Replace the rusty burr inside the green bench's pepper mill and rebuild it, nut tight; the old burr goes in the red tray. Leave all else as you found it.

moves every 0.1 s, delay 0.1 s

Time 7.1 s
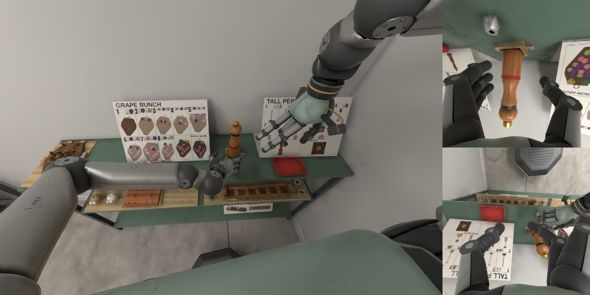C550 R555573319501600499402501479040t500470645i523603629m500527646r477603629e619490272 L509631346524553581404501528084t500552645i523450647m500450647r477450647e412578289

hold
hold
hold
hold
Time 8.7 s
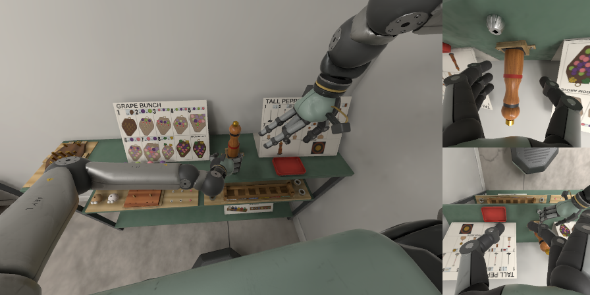C550 R557572320496600501401496487040t500470645i523603629m500527646r477603629e618492273 L508631346524553581404500528084t500552645i523450647m500450647r477450647e407579292

R510496503500510505500e511508491
R511496504501511506500e513510489
R512496504500513507500e514512488
R513496503500514508500e514513487
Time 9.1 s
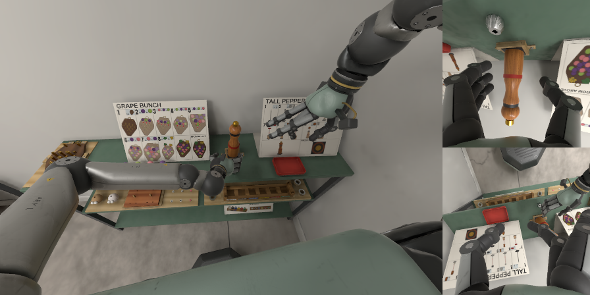C550 R561570323488599502401488502040t500470645i523603629m500527646r477603629e623495268 L508631346524553581404500528084t500552645i523450647m500450647r477450647e408579292

R513497504499515508500e516516488
R513498504499515509500e517519489
R512500504498515510500e517522489
R511501504498515512500e517525489
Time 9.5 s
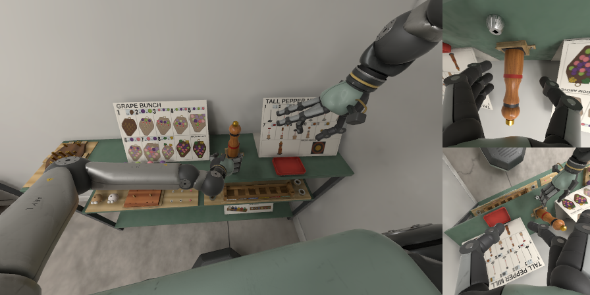C550 R567570325475597505406475524040t500470645i523603629m500527646r477603629e630503263 L508631346524553581404500528084t500552645i523450647m500450647r477450647e407579292

R510503504497515513500e515527491
R508504504495515513500e515529494
R504506505494515513500e513531498
R500508506494513514500e512534500
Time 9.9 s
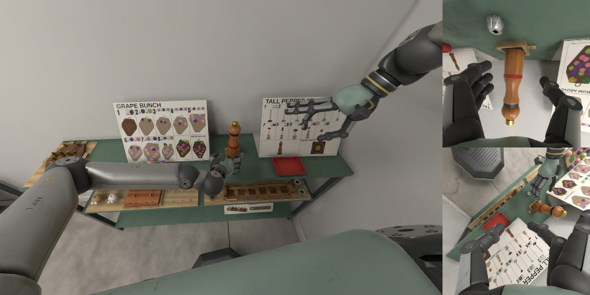C550 R571571328458590506421460546040t500470645i523603629m500527646r477603629e638516258 L508631346524553581404500528084t500552645i523450647m500450647r477450647e407579292

R497509506493512515500e510536502
R493510506492511514500
R488511507490510514500
R483511508490508514500e502536516
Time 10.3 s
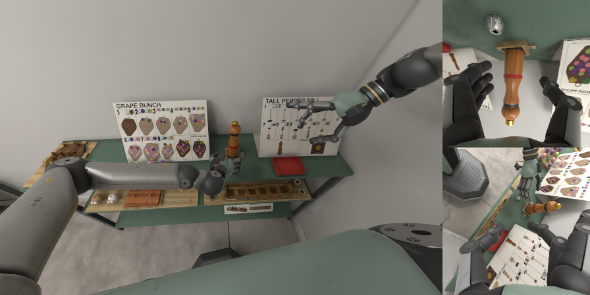C550 R569575331440580505441451564040t500470645i523603629m500527646r477603629e642531259 L508631346524553581404500528084t500552645i523450647m500450647r477450647e407579292

R478510508489506513500e499537521
R473509508489504512500e495535525
R469510507488503510500e492534529
R464508507488501509500e488528533 Le500501500
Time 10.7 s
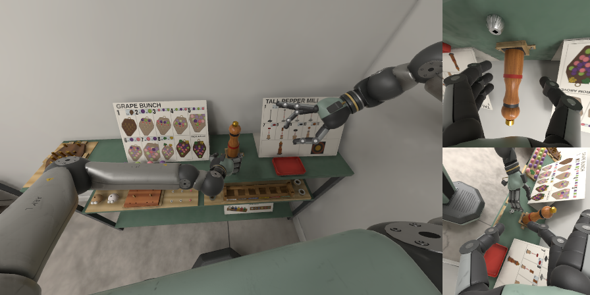C550 R559580335426567498456453577040t500470645i523603629m500527646r477603629e642546267 L508631346524553581404500528084t500552645i523450647m500450647r477450647e407579292

R461505507488499507500e485521537
R458504505487498505500e482515538
R457503503488497503500e480510539
R457502502489496500500e476504538
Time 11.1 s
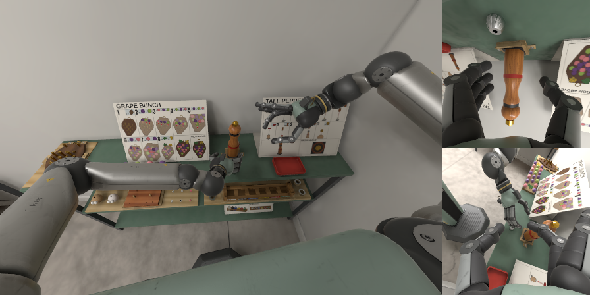C550 R542582338420558484458465584040t500470645i523603629m500527646r477603629e636555282 L508631346524553581404500528084t500552645i523450647m500450647r477450647e407579291

R457501500489496498500e474499539
R457500499490496495500e471493540
R460500498492496493500e470488535
R463500497493497491500e471482534
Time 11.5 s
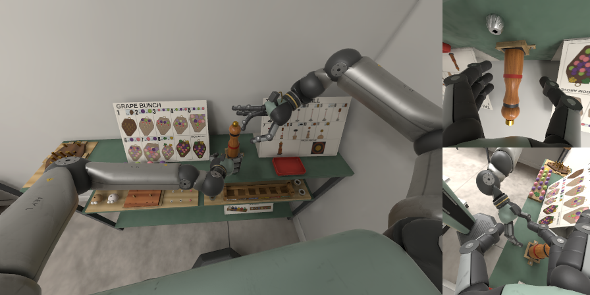C550 R524583338425558470451481585040t500470645i523603629m500527646r477603629e625555298 L508631346524553581404500528084t500552645i523450647m500450647r477450647e407579291

R466500497494497489500e468476531
R471500498496498487500e467472527
R475501499497499486500e467468523
R480501500499501485500e469468518
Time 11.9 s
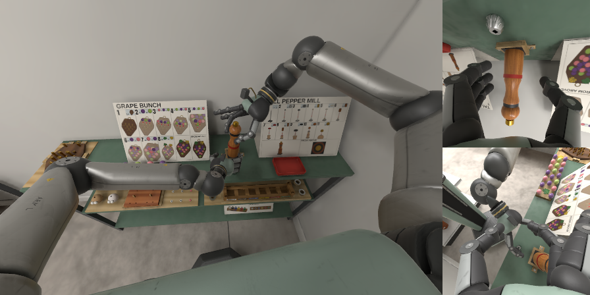C550 R510584338437567462446498584040t500470645i523603629m500527646r477603629e612545311 L508631346524553581404500528084t500552645i523450647m500450647r477450647e408579291

R484500502500502484500e469466515
R488499504501503484500e469464511
R492498506503504484500e469462507
R497498508504505484500e471463503
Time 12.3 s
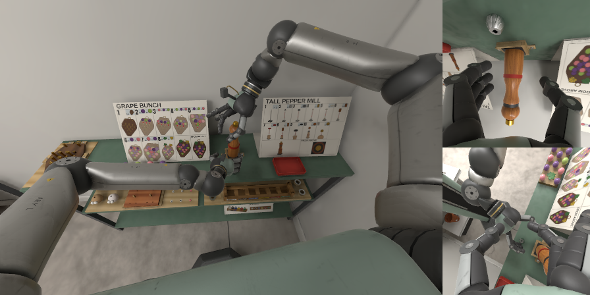C550 R505585339453580463450510586040t500470645i523603629m500527646r477603629e599530317 L508631346524553581404500528084t500552645i523450647m500450647r477450647e408579292

R501496510505506484500e471463500
R504494512505506484500e473465497
R506492513506507485500e473466495
R507490514507508486500e475468493
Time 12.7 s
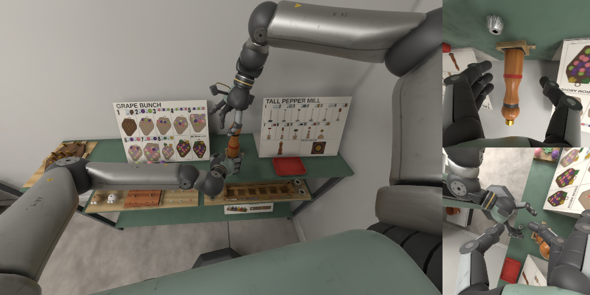C550 R506583345470591472461515591040t500470645i523603629m500527646r477603629e588515317 L508631346524553581404500528084t500552645i523450647m500450647r477450647e408579291

R509489513507508488500e478471491
R511487513507508489500e479473490
R511486513507507490500e480477490
R511486512507507491500e482480491
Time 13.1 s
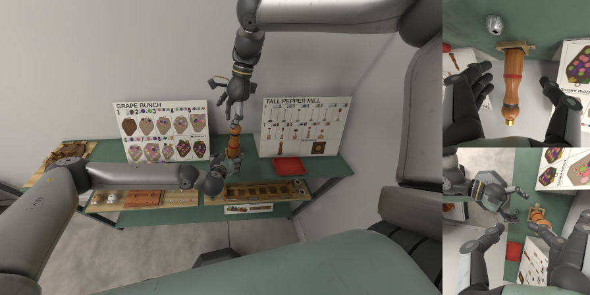C550 R511579352485598485475511596040t500470645i523603629m500527646r477603629e579502313 L508631346524553581404500528084t500552645i523450647m500450647r477450647e408579292

R511487511507507492500e484482491
R510487509506506493500e485484491
R509487508505505494500e486487492
R507489506504504495500e488490494
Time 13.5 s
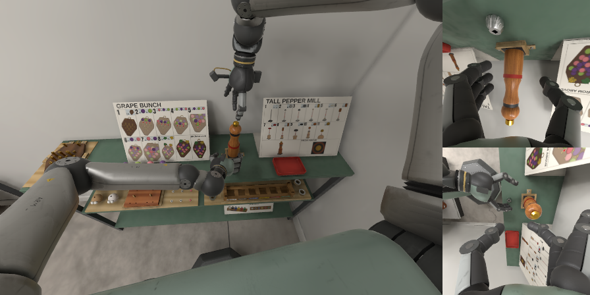C550 R515573357495600495485504599040t500470645i523603629m500527646r477603629e574493308 L508631346524553581404500528084t500552645i523450647m500450647r477450647e408579291

R506491505504504496500e491492495
R504493503503503497500e493495497
R503496501e495498499
hold
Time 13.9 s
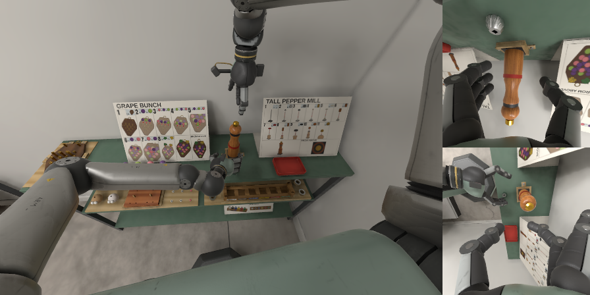C550 R518570360500600499490501600040t500470645i523603629m500527646r477603629e571489306 L508631346524553581404500528084t500552645i523450647m500450647r477450647e408579292

R500499499
R500499499501500500500
hold
R499499498
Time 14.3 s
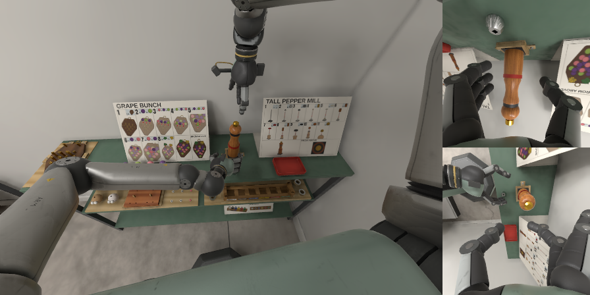C550 R518570360500600500490500600040t500470645i523603629m500527646r477603629e571489305 L508631346524553581404500528084t500552645i523450647m500450647r477450647e408579291

R499504501
R498512506
R498522512500501500500
R497531518
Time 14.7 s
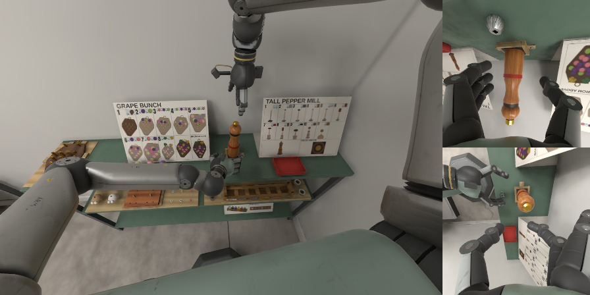C550 R517573362500600500490500600040t500470645i523603629m500527646r477603629e570491307 L508631346524553582404500528084t500552645i523450647m500450647r477450647e408579292

R497531518500501500500
R497523513
R499511506
R500503500
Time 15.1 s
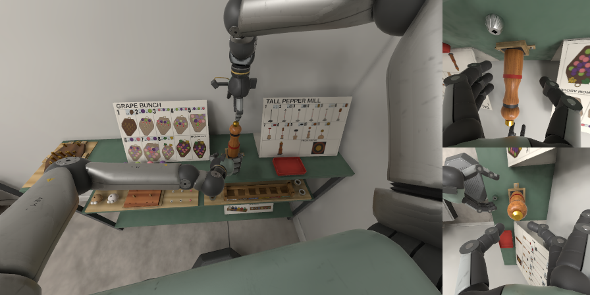C550 R516585369500600499492500600040t500470645i523603629m500527646r477603629e567498312 L508631346524553581404500528084t500552645i523450647m500450647r477450647e408579291

hold
hold
L502503505t500498500
L505506512t500495500i500504500m500504500r500504500
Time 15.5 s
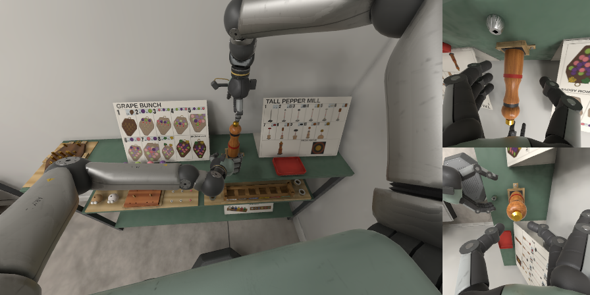C550 R516585369500600500492500600040t500470645i523603629m500527646r477603629e567498313 L508631346524553581404500528084t500552645i523450647m500450647r477450647e408579292

R500499499 L509510519i500501500m500501500r500501500
L512512524t500487500i500505500m500505500r500505500
L512512524t500499500i500502500m500502500r500502500
L510510523500501500500t500499500i500502500m500502500r500502500
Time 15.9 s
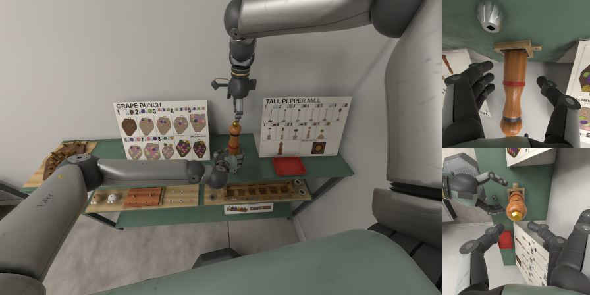C550 R516585369500600500492500600040t500470645i523603629m500527646r477603629e567498313 L513636355524553582404500528074t500544645i523453647m500453647r477453647e413579294

L507508520t500489499i500508500m500508500r500508500
L505505517t500501500i500503500m500503500r500503500
L504504515t500499500i500505500m500505500r500505500
R500500498 L504503512t500499500i500505500m500505500r500505500
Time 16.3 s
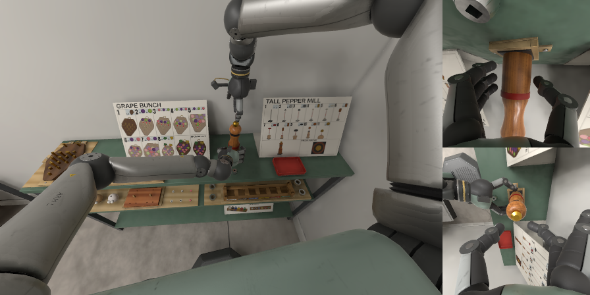C550 R516585369500600500492500600040t500470645i523603629m500527646r477603629e567498313 L516640364524553581404500529065t500541645i523458647m500458647r477458647e418580295

R500507498500501500500 L502502506t500496500
R499515497 Li500505500m500505500r500505500
R499520497500501500500 Lt500495500i500505500m500505500r500505500
R500521498e502516510 Lt500495500i500505500m500505500r500505500
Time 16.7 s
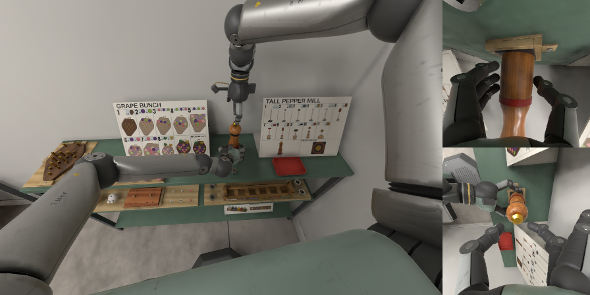C550 R516590369500600500493500600040t500470645i523603629m500527646r477603629e567500314 L516641367524553581404500529058t500539645i523463647m500463647r477463647e421580296

R500519498 Lt500495500i500505500m500505500r500505500
R500514498 Lt500500499i500505500m500500499r500505500
R500506498 Li500501500r500505500
R499502498 Lt500494499i500503499m500503499r500503499
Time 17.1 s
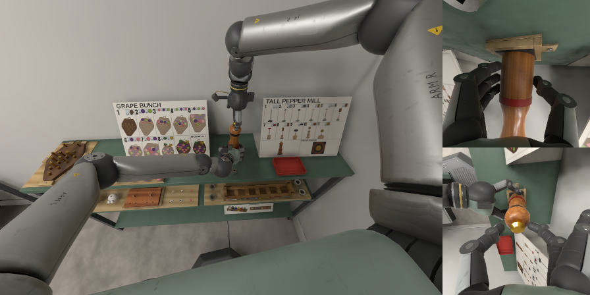C550 R517597369500600500493500600040t500470645i523603629m500527646r477603629e569505317 L516641367524553581404500529056t500538645i523467647m500465647r477468647e420580296

R499499499 Lt500482497i500508498m500509499r500507498
Lt500472493i500513497m500514498r500512497
Lt500471492i500514497m500515498r500514497
Li500515496m500516497
Rt500504500m500497500 L500500499t500468490i500518496m500518497r500517496
R500499500t500505500m500495500 L500501499t500468489m500519496
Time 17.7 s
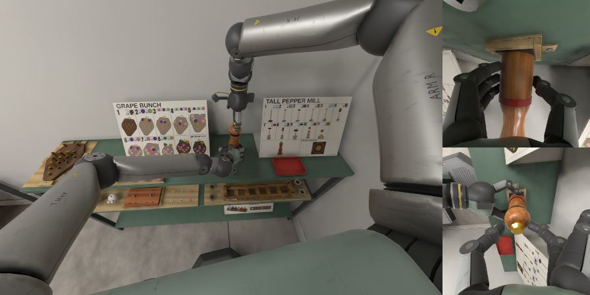C550 R516598369500600500493500600040t500470645i523603629m500527646r477603629e569506317 L516641367524553581404500529052t500536645i523468646m500466646r477469647e421580296

Rt500505500 L500503499t500467489
Rt500505500m500495500 L500505499
R500500499t500505500m500495500 L500506499
Rt500505500m500495500
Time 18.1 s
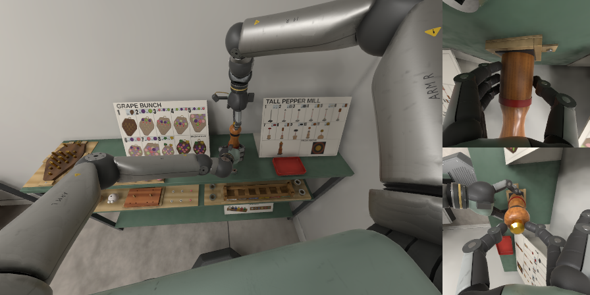C550 R517597369500600500493500600029t500476645i523603629m500522646r477603629e569506318 L517641367524553582404500528052t500535645i523468646m500466646r477469647e421580296

Rt500505500m500501500
Rt500505500m500501500
Rt500505500
Rt500505498m500490497
R500499500500494500500t500514494i500497503m500475490r500497503
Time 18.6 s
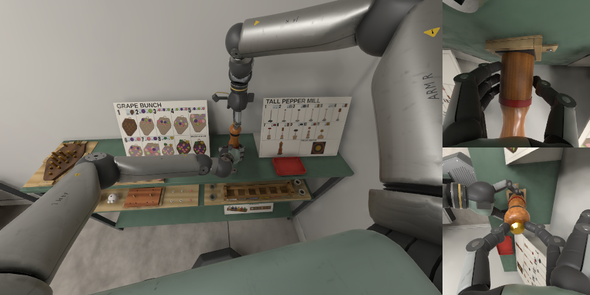C550 R517598369500600500493500600024t500481645i523603629m500522647r477603629e569506318 L517641368524552582404500528052t500535645i523468646m500466646r477469647e421580297

R500499500500483500500t500521490i500493506m500465483r500493506
R500499500500469500500t500521490i500492506r500492506e498501501
R501499499500455500500t500523489i500493506m500467483r500493506
R501499499500447500500t500524488i500494505m500466482r500494505e497499500
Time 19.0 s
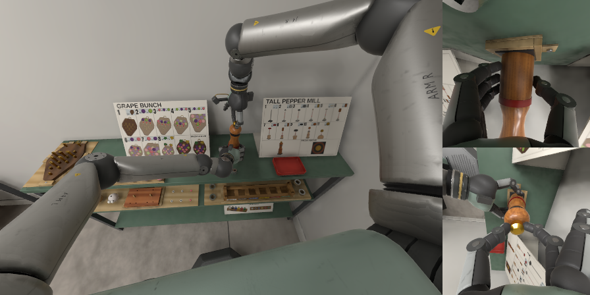C550 R517598369500600500468500595018t500482645i523597634m500518646r477597634e569506318 L517641368524552582404500528052t500535645i523468646m500466646r477469647e421580297

R500499500500445500500t500526486i500493504m500462478r500493504
R500499500500444500500t500529484m500459475e497501501
R500499500500444500500i500497502r500497502e498502501
R499499500500444500500m500459475e497501501 Le502499501
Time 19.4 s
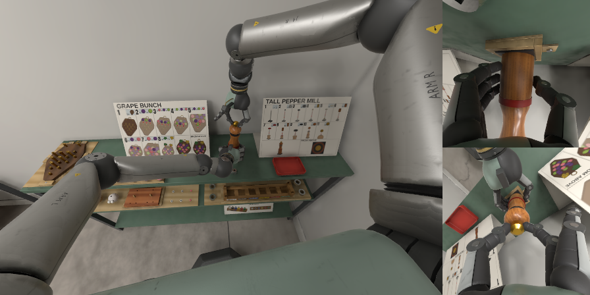C550 R517598369500600500409500542018t500482644i523587641m500518646r477587641e568505318 L517641368524552582404500528052t500535645i523468646m500466646r477469647e421580297

R499499500500444500500e497502502
R498499500499443500500
R498499500499445500500e496502501
R498499500500444500500
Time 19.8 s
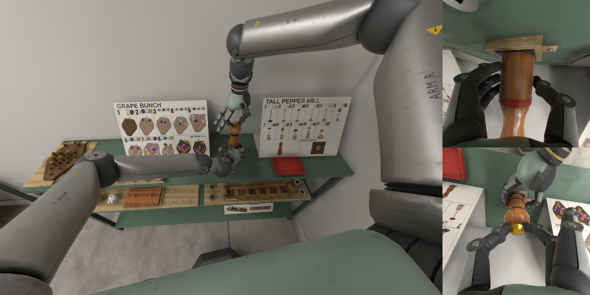C550 R517598369500600500408500461017t500483644i523586642m500518646r477586642e568505317 L516641368524552582404500528052t500536645i523468646m500466646r477469647e421580297

R498499499500443500500e497501501
R498499499500444500500e498503502
R498499499500443500500
R498499498500443500500e496500501
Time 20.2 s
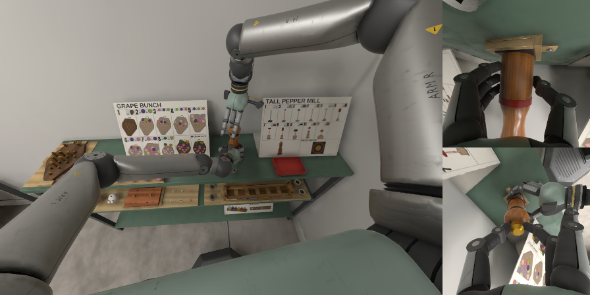C550 R517598370500600500466500406017t500483644i523586642m500518646r477586642e568505318 L516641368524552582404500528052t500535645i523468646m500466646r477469647e421580297

R497499497500443500500e498503502
R498499498499444500500e497503502
R498499498499443500500e497503502
R498499498500443500500
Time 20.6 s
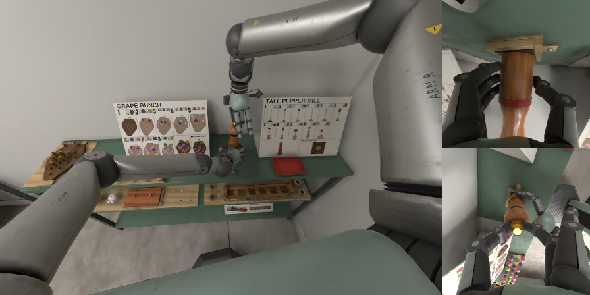C550 R517598370500600500547500412017t500483644i523586642m500518646r477586642e568505318 L516641367524552582404500528052t500535645i523468646m500466646r477469647e421580297

R498499498500444500500e498501501
R498499497499445500500e498503502
R499499498499445500500e498502501
R499499498499444500500e498501500 L499506499
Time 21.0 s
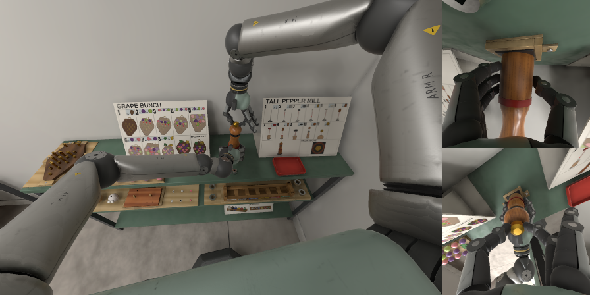C550 R517598370500600500597500477017t500483644i523586642m500518646r477586642e568505318 L517641367524552582404500528052t500535645i523468646m500466646r477469647e421580297

R500499498499443500500
R500499498500445500500t500515494i500501499m500477490r500501499
R501499498500444500500t500501500i500501500m500499500r500501500
R501499498499457500500t500499500m500500501
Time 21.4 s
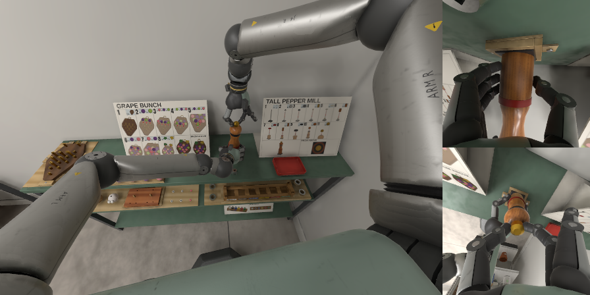C550 R516598370501600500582499557018t500483644i523586642m500518646r477586642e566503316 L517641367524552582404500529052t500535645i523468646m500466646r477469647e421579297

R501500498499479500500i500501499m500500499r500501499
Rt500500499m500499499
R501500499t500499499m500500499
Rt500495500m500503500
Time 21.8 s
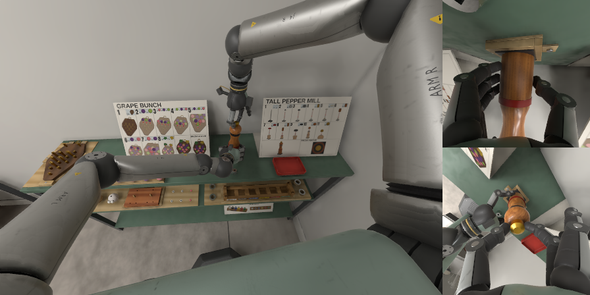C550 R517597369501600500554500584023t500481644i523586642m500521646r477586642e565500315 L517641368524552582404500528052t500535645i523468646m500466646r477469647e421580297

Rt500489500i500509494m500508500r500509494
Ri500513491m500509500r500513491
Rm500505500
Rt500497500i500508493r500508493
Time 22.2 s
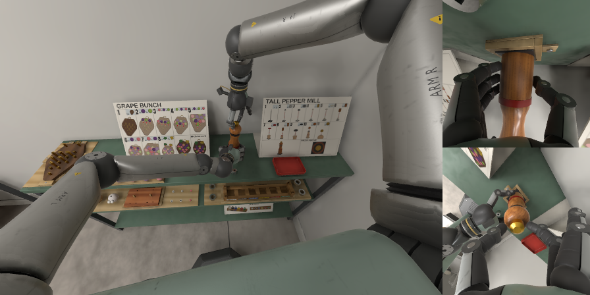C550 R517597369500600500554500584037t500473644i523593637m500527646r477593637e565500315 L517641368524553582404500528052t500535645i523468646m500466646r477469647e421580297

R499500500i500505495r500505495
hold
hold
Rr500507494
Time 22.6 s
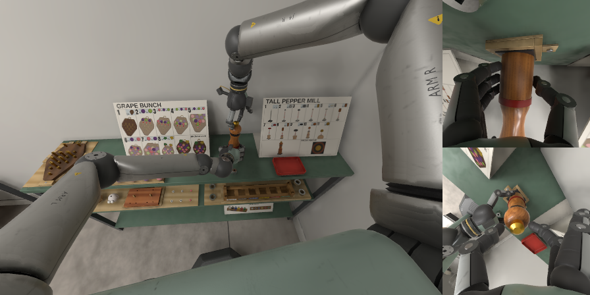C550 R516598370500600500554500584041t500470644i523598634m500529646r477598634e565501315 L517641368524553582404500528052t500535645i523468646m500466646r477469647e421580297

Ri500504496
R500499499500504500500r500504496
R500500499500523500500
R500500499501544500500
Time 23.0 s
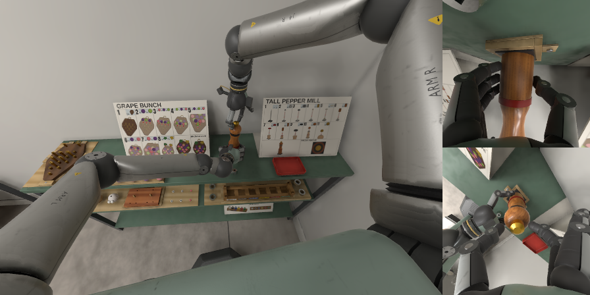C550 R516597370500600500560500580041t500470644i523597634m500529646r477602629e565501315 L517641368524553582404500528052t500535645i523468646m500466646r477469647e421580297

R500500500501553500500
R500499500500555500500i500504497
R500499499500556500500
R499500499500556500500
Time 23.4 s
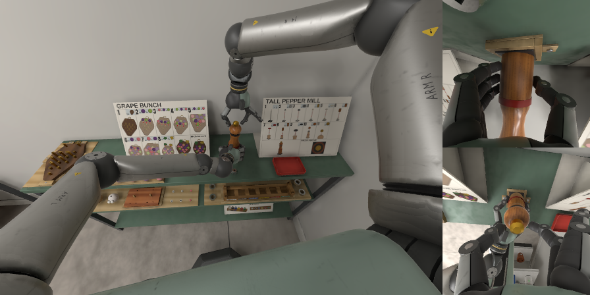C550 R517598370500600500599500514041t500470644i523598633m500529646r477602629e568506318 L517641368524553582404500528052t500535645i523468646m500466646r477469647e421580297

R500500499501555500500i500504496e500507504
R500500499501555500500
R499499499500556500500i500504497e497501501 Lm500520495r500517495
R500500499500556500500i500503498
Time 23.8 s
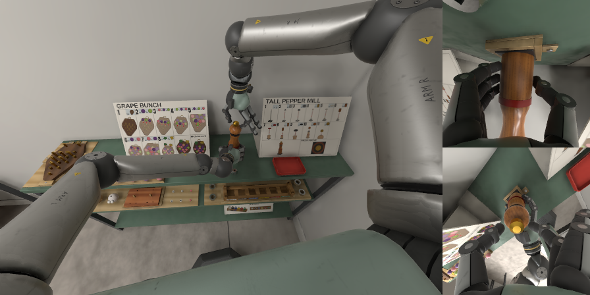C550 R516598370500600500577500436041t500470644i523599632m500529646r477602629e570509320 L517641368524553582404500528052t500535645i523468646m500466646r477469647e421580297

R500499499500556499500i500504497e496499500
R500500499500557500500i500501499
R499499500501557500500e497499500
R500500499500555500500e496499500
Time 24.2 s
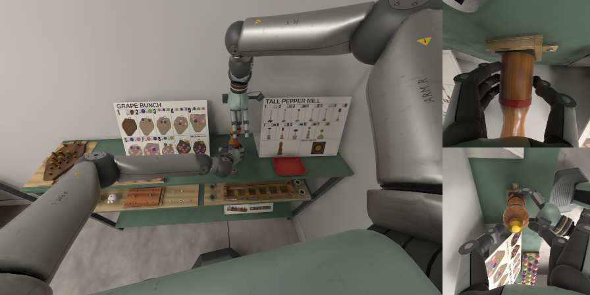C550 R516598370500600500503500400041t500470644i523602629m500529646r477602629e570510320 L517641368524553582404500528052t500535645i523468646m500466646r477469647e421580297

R499499499500555500500e496499500
R500500499500556500500e498502501
R500500499500556500500e498501501
R500499499500555500500
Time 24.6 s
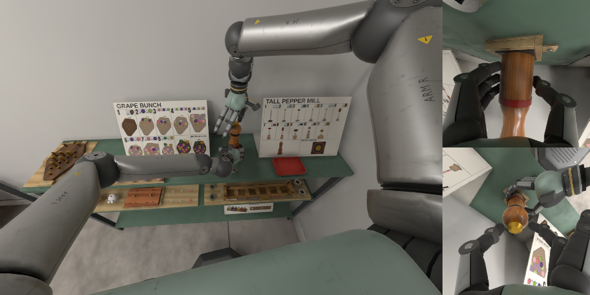C550 R516598370500600500428500430041t500470644i523602629m500529646r477602629e570509320 L517641368524553582404500528052t500535645i523468646m500466646r477469647e421580297

R500499499500555500500e498502501
R500500499501557500500e496497499
R500499499501557499500e497499500
R500500499500556500500m500499500e498503502
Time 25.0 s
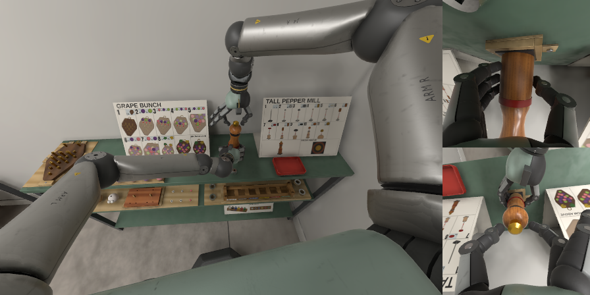C550 R516598370500600500400500506041t500470644i523602629m500529646r477602629e570509319 L517641368524553582404500528052t500535645i523468646m500466646r477469647e421580297

R500500500500556500500t500504500m500496500e497500500
R500500499500556500500
R499499499501556500500m500496500e498501501
R500500499501552500500t500504500m500496500
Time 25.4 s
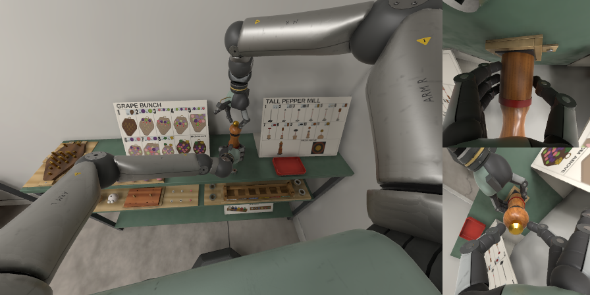C550 R516598370500600500438500578035t500473644i523602629m500526646r477602629e570510320 L517641368524553582404500528052t500535645i523468646m500466646r477469647e421580297

R499498499500533500500t500504501m500496501e498501501
R500500499500512500500m500496501
Rt500504500m500495500
Rt500505500m500494500
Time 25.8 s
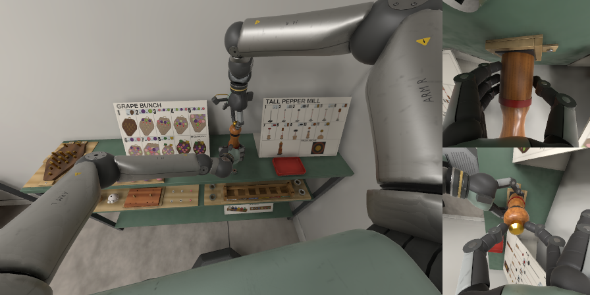C550 R516598370500600500474500596027t500476645i523602629m500522647r477602629e570510320 L517641368524553582404500528052t500535645i523468646m500466646r477469647e421580297

Rt500505500m500494500
Rt500505500m500499500
Rt500502499m500494498
Rt500507497i500497503m500487494r500497503
R500500500500494500500t500511495i500494505m500479491r500494505
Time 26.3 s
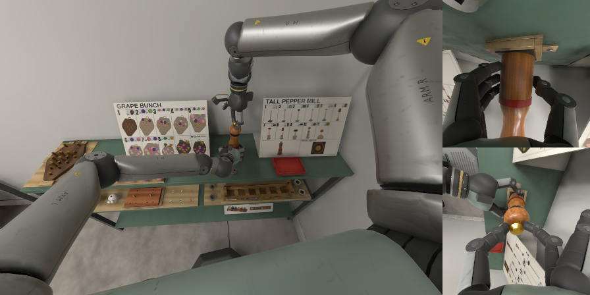C550 R516598370500600500473500596021t500480645i523602629m500519647r477602629e570510320 L517641368524553582404500528052t500535645i523468646m500466646r477469647e421580297

R500500499500474500500t500512495i500494505r500494505
R500499499500455500500i500494505r500494505e494492496
R500499499499447500500t500512496i500494505r500494505
R500499500499444500500i500494505r500493505
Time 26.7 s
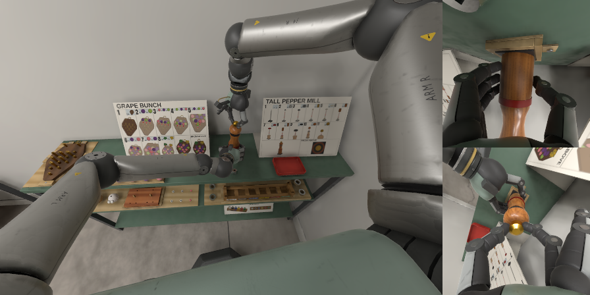C550 R516598370500600500433500575019t500480644i523596635m500517646r477596635e569508319 L517641368524553582404500528052t500535645i523468646m500466646r477469647e421579297

R500499500500443500500i500494504r500493504
R500499500500444500500r500493504e497497499
R499499500500444500500r500493504e498501501
R499499500499444500500r500493504e498503502
